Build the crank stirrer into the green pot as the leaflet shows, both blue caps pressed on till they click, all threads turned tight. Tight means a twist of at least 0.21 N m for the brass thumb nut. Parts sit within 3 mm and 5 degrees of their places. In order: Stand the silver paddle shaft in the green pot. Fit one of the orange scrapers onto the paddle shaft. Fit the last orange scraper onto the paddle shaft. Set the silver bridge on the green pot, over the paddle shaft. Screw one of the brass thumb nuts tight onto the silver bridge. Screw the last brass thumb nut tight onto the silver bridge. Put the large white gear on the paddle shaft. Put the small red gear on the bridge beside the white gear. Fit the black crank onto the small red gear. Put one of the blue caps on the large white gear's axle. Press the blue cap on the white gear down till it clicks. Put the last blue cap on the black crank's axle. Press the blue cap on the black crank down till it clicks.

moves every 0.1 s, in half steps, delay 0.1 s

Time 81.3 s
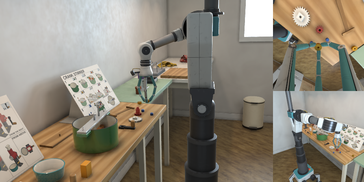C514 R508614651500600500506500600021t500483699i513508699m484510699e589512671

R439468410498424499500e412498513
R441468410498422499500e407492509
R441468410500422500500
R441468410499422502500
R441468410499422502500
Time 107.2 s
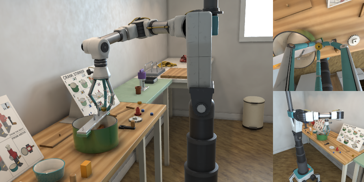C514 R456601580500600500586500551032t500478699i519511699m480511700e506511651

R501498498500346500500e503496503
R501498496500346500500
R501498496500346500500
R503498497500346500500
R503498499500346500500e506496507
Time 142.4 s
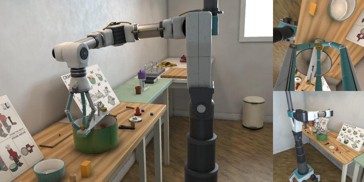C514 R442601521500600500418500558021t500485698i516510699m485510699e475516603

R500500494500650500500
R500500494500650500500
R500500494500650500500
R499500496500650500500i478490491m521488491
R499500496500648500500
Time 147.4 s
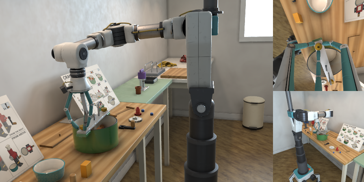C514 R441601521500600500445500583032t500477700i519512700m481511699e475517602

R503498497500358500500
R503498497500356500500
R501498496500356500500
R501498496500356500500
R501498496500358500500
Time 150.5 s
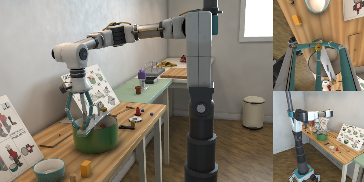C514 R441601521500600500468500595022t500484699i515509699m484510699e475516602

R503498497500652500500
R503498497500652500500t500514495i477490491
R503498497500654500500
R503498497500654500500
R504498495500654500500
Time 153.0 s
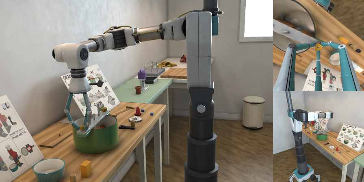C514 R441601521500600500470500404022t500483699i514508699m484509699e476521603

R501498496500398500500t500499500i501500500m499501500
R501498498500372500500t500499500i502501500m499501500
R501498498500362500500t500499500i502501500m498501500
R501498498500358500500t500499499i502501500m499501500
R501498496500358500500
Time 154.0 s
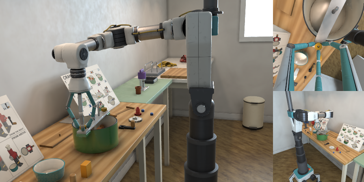C514 R441601521500600499597500474030t500479699i518511700m481511699e476519603

R501498496500356500500t500499500m499501500
R503498499500356500500
R503498499500356500500
R503498499500358500500
R501498496500358500500
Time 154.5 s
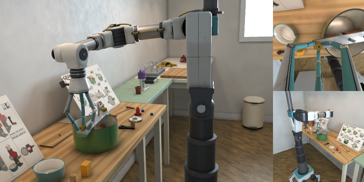C514 R441601521500600500582500557032t500478699i519511700m481511699e475518602

R501498496500358500500
R501498498500356500500
R503498499500356500500
R503498499500356500500
R503498499500356500500
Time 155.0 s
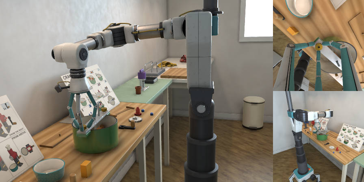C514 R441601521500600500490500599032t500478699i519511700m480511699e475517602

R501498498500358500500
R501498496500358500500
R501498496500358500500
R503498497500356500500
R503498499500356500500
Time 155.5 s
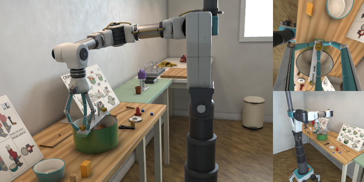C514 R441601521500600500412500548032t500478699i519511700m480511699e475516602

R503498499500356500500
R501498498500358500500
R501498498500358500500
R501498498500364500500
R501498498500400500500
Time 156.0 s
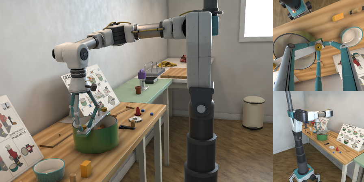C514 R441601521500600500407500464032t500478699i519511700m480511699e475516603

R503498497500440500500
hold
hold
hold
R501498498
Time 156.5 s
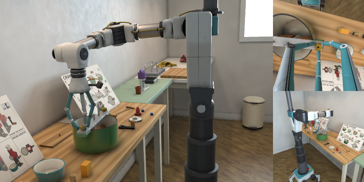C514 R441601521500600500439500421032t500478699i519511700m480511699e475516603

hold
R501498498502502501500t500502500i497498500m502499500
R501498498502506501500t500504500i496497500m504498500
R501498496500514500500t500504500i496497500
R501498496500528500500t500504500i495497500m504498500
R503498497500546500500t500499500i495498500m499500500
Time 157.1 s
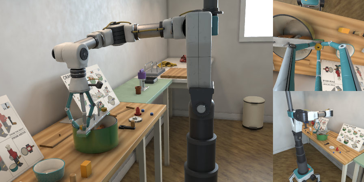C514 R441601521500600500436500423025t500481699i516509700m483510699e475516602

R503498499500572500500t500503499i496498498m503497499
R503500499500598500500t500509497i488495495m511492496
R501500498500622500500t500512496i485493493m516490494
R501498498500638500500e500498500
R501498498500648500500i484493494m515490494
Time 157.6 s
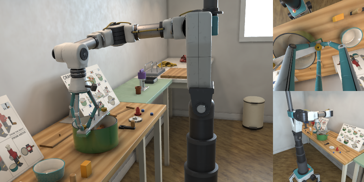C514 R441601521500600500404500471022t500483698i515506699m484511699e475516602

R503498499500650500500i483493494m515489494
R503498499500652500500t500510497
R503498499500652500500i482493494
R503498499500654500500t500512496i479492492m517487493
R504498499500654500500t500514495i477491491m519486492
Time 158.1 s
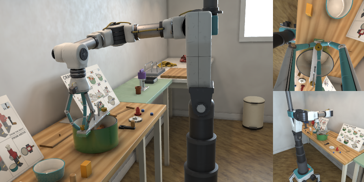C514 R441601521500600500425500566022t500483698i515506699m485511699e475516602

R505498498500654500500m520486492
R505498498500652500500t500514496
R505498498501652498500i477492492m519486492
R505498498501652498500
R505498498500654500500
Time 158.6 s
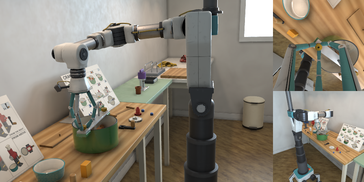C514 R441601521500600500518500598022t500483698i515506699m485511699e475517603

R506498496500654500500
R506498496500652500500
R506498496500652500500i476493491e500502500
R506498496500652500500
R504498495500652500500
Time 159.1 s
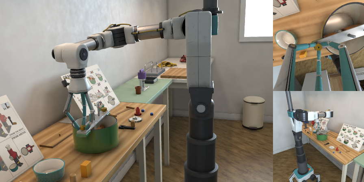C514 R441601522500600500594500534022t500483698i515506699m485510699e476518603

R505498493500652500500
R505498493500654500500
R505498493500654500500
R503498492500654500500
R502498494500652500500
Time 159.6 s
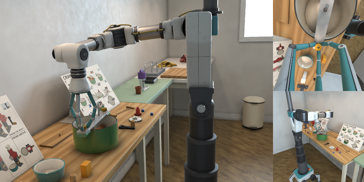C514 R441602522500600500577500437021t500483698i515506699m484510699e476519603

R502498494500652500500
R502498494500652500500i476494491m520488492
R502498494500646500500
R502498494500608500500
hold
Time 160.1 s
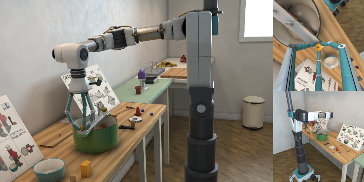C514 R441602521500600500488500401021t500483698i514507699m484510699e476521603

R501498496
hold
hold
hold
R501498496499488502500t500511496i482495494m516491494
R501498496499472502500t500504499i494498498m506497498
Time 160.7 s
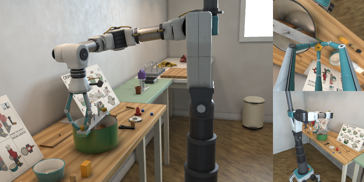C514 R441602521500600500470500405021t500483698i514507699m484510699e476521603

R501498496500434500500t500499500i501500500m499500500
R499498497500398500500t500499500i501501500m499500500
R499498497500372500500t500499500i502501500m499501500
R501498498500362500500t500499500i502501500m499502500
R501498498500358500500m499501500
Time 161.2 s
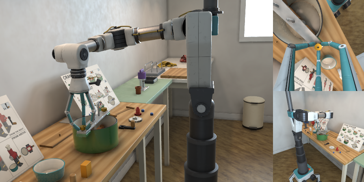C514 R441602521500600500506500400026t500480699i516508699m482510699e476521603

R501498496500358500500
R501498496500358500500
R503498497500358500500
R503498499500356500500
R503498499500356500500
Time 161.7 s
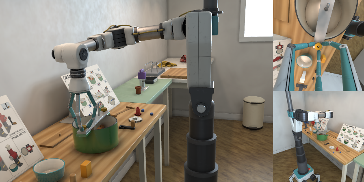C514 R441601521500600500589500455029t500479699i518509699m481512699e476519603

R501500498500356500500
R501498498499358502500
R501498498499358502500
R501498498500358500500
R501498496500356500500
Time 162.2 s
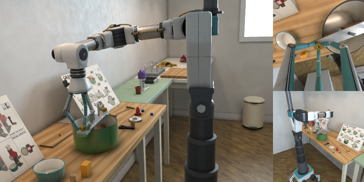C514 R441602521500600500592500540029t500480699i518509699m481512699e476518603

R501498496500356500500
R501498496500356500500i501501500
R503498499500356500500
R503498499500358500500i501500500
R501498498500358500500t500499500i501501500
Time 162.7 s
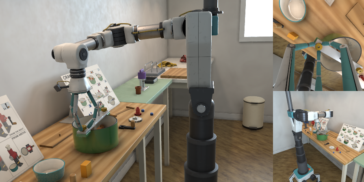C514 R441601521500600500509500600029t500480699i518510699m481512699e475517602

R501498498500358500500t500498500m499500500
R501498498500356500500
R501498496500356500500
R503498497500356500500
R503498497500358500500
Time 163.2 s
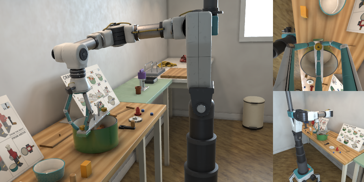C514 R441601521500600500423500564032t500478699i519511699m481512699e475517602

R503498499500358500500
R501498498500358500500
R501498498500356500500
R501498498500356500500
R501498498500364500500
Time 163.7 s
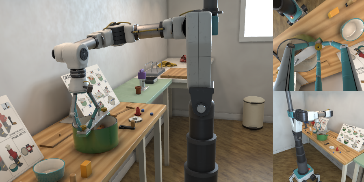C514 R441601521500600500404500473032t500478699i519511699m481512699e475516602

R501498498500400500500
R501498498500442500500
hold
hold
hold
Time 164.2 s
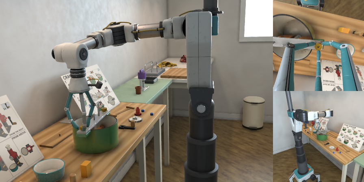C514 R441601521500600500438500422032t500478699i519511699m481512699e475516603

hold
R503498497500506500500t500501500i498499500m502499500
R503500497500514500500t500503500i496498500m504497500
R503500497500528500500
R501500496500544500500t500503500i496498500m504498500
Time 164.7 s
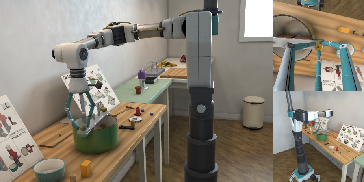C514 R441601521500600500435500424027t500480699i517510699m483510699e475516603

R501498498502572501500t500503501i496498500m499500500
R501498498502598501500t500499501i499500500m500499500e500496500
R501498498500622500500t500505498i492497497m508494497
R501500498500638500500t500510496i485494494m515491495
R501500498500646500500t500509497i487494496m512492496
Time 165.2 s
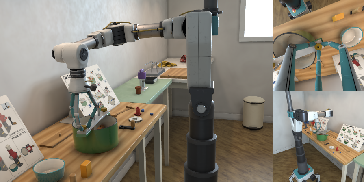C514 R441601521500600500404500471023t500481699i515508699m485510699e475516602

R503498499500650500500t500510497i485494495m512491495
R503498497500652500500m512490495
R503498497500654500500
R503498497500654500500
R503498497500654500500
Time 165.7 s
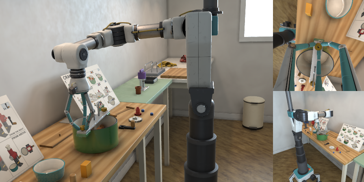C514 R441602521500600500425500566022t500482699i515508699m486510699e475516602

R503498497500652500500t500510497i484494495m513488495
R503498497500652500500t500512496i482492494m515487494
R503498497500652500500t500514495i480491492m517486492
R503498497500652500500i479491492m517485492
R503498497500654500500e500500500
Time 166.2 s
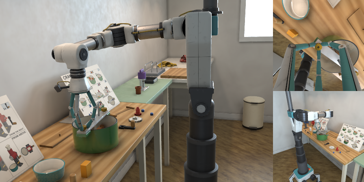C514 R441602521500600500519500598022t500482698i515508699m486510699e475517603

R501498496500654500500
R501498496500654500500
R502498494500652500500
R502498494500652500500
R501498496500652500500
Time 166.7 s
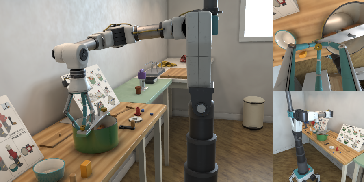C514 R441602522500600500594500534022t500482698i515508699m486510699e476518603

R501498496500652500500
R501498496500654500500
R501498496500654500500
R499498496500654500500m517484492
R499498496500652500500
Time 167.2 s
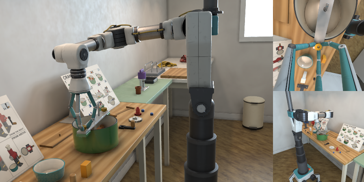C514 R441602521500600500577500437022t500482698i515507699m486509699e476519603

R499498496500652500500
R499498496502652501500
R499498497502646501500
R499498497500608500500
R501498498500564500500
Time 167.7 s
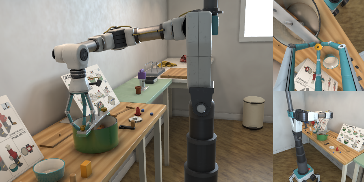C514 R441602521500600500488500401022t500482698i514507699m485509699e476521603

hold
hold
Rt500513496i483494494m514487494
Rt500511497i485495495m512488495
R501498498500498500500t500508498i489497497m508491497
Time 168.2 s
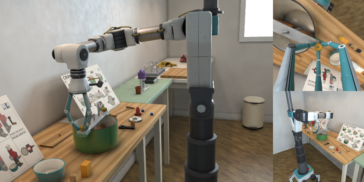C514 R441602521500600500469500405022t500482698i514507699m485509699e476522603

R501498498500488500500t500503499i496499499m503497499
R501498498500472500500t500499500i501500500m500501500
R501498498500436500500t500499500m499501500
R501500498500400500500t500499500i501500500m499501500
R501500498502374501500t500499500
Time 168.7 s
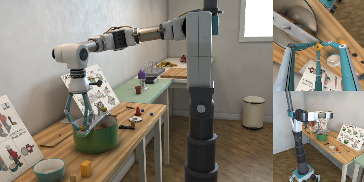C514 R441602521500600499489500401026t500480699i516509699m483509699e476521603

R501498498502362501500
R501498496500358500500i500499499
R501498496500356500500t500501500
R503498499500356500500i500499499
R503498499500356500500
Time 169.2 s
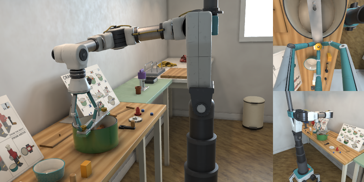C514 R441602521500600500573500432027t500479699i517509699m483510699e476520602

R503498499500358500500
R501498498500358500500
R501498496500358500500i499499500
R501498496500356500500
R503498497500356500500
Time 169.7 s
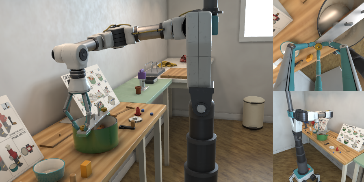C514 R441602521500600500598500521027t500480699i517510699m483510699e476519602

R503498497500356500500
R503498497500356500500
R501498496500356500500
R501498496500358500500
R501498498500358500500
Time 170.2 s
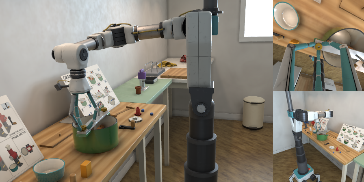C514 R441602521500600500537500593027t500480699i517510699m483510699e475518602

R501498498498358499500i498498500
R503498497498356499500
R503498497500356500500
R503498497500356500500
R503498497500356500500
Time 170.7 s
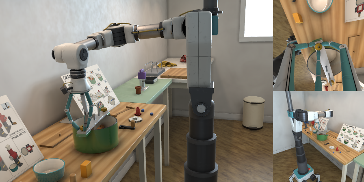C514 R441602521500600500445500583027t500480699i517510700m483510699e475517602

R501498498500358500500i498498499
R501498498500358500500
R501498498500358500500
R503498497500356500500i499498499
R503498497500356500500
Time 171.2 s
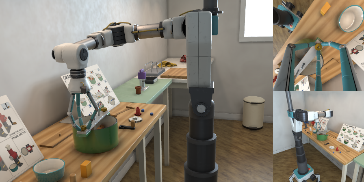C514 R441602521500600500400500502027t500480699i516509699m482510699e475516602

R503498497500356500500
R503498499500364500500
R501498498500400500500m501500499
hold
hold
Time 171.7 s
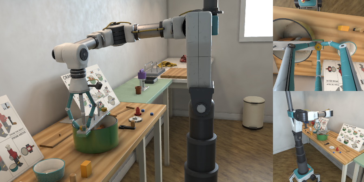C514 R441602521500600500430500428026t500480699i516508698m482510699e475516602

Ri499500500
hold
Ri500501500
Rt500501501i501502501m501500501
R503500497500504500500t500503501m503499501
R503500497500512500500t500504501
R503500497500528500500t500501500i499500500m501500500
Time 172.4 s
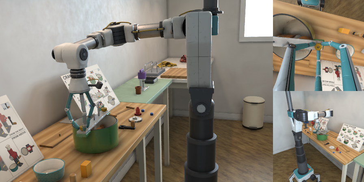C514 R441602521500600500438500422027t500481700i517510699m483510700e475516602

R501498496500544500500t500505498i493496498m507496497
R501498496500572500500t500509496i487493496m513492495
R501498496502598501500t500514495i484491494m517488493e500496500
R503498497502620501500t500511496i487493495m513490495
R503498497500634500500
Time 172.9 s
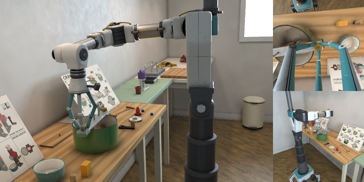C514 R441602521500600500415500448023t500483699i515509699m485510699e475516602

R503498497500642500500i487492495
R503498497500646500500t500510497
R503498497500646500500t500511497i486491495m514489495
R503498497500646500500t500512496i484490493m516488493
R503498497500646500500t500514495i481489492m518486492
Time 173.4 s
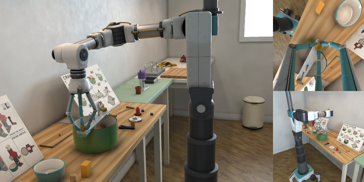C514 R441602521500600500407500538022t500483699i515509699m485510699e475516602

R503498497500646500500t500515495i480488492m519486492
R503498497500646500500
R503498497500646500500m518485492
R503498497500648500500
R503498497500640500500
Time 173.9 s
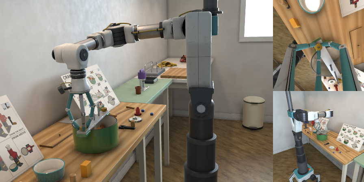C514 R441602521500600500480500598022t500483698i515509699m486510699e475517603

R503498497500604500500
hold
hold
hold
hold
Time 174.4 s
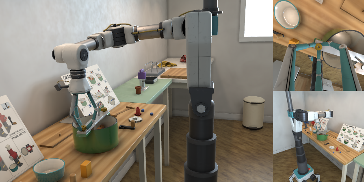C514 R441602521500600500543500590022t500483698i515509699m486509699e475518603

hold
hold
R503498497500522500500t500518494i476486489m521483490
R503498497500544500500t500526490i466480483m531477484
R503498497500564500500t500528489i464479481m532476482
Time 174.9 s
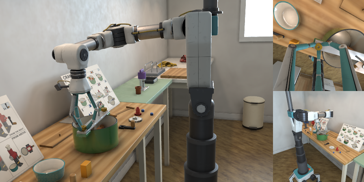C514 R441602521500600500546500589021t500483698i515509699m486509699e475518603

R501498496500570500500e500498500
R501498496500574500500
R501498496500574500500
R501498496500574500500t500521493i473484488m523481489
R503498497500574500500t500519494i475485489m521482490
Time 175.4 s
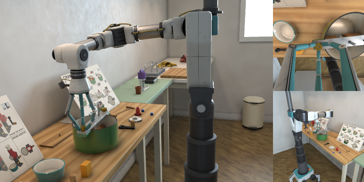C514 R441602521500600500581500559021t500483698i515509699m486509698e475518603

R503498497500576500500t500521493i472484488m523481489
R501498496500576500500
R501498496500576500500t500525490i468484485m525479486
R501498496500574500500t500528489i464482482m528476484
R503498499500574500500t500529488i462482481m529475483
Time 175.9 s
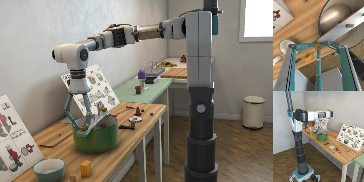C514 R441602521500600500599500512021t500483699i516507699m487509698e476518603

R503498499500572500500t500528489
R503498499500562500500m528474483
R503498497500548500500i461484481m527472483
R501498496500534500500t501529488i462487482m527470483
R501498496500528500500i461489483m525469483
